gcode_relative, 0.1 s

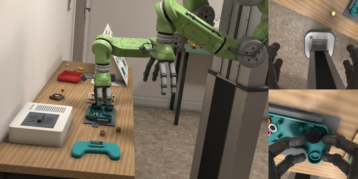R 401 -190 830, -6 4 -100, -16 -99 -3, 30, tips 18 -22 131, 18 23 131, -18 22 131, -18 -22 131. L 302 100 1016, 0 0 -100, 0 -100 0, 126, tips 18 74 147, 18 -74 147, -18 -74 147, -18 74 147. Base. Camera 902 1205 1380, -40 -87 -30, -92 38 11

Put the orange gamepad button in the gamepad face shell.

T1 G91 G1 X0.2 Y-2.0 Z4.0 A0.0 B0.0 C0.0 S29.2
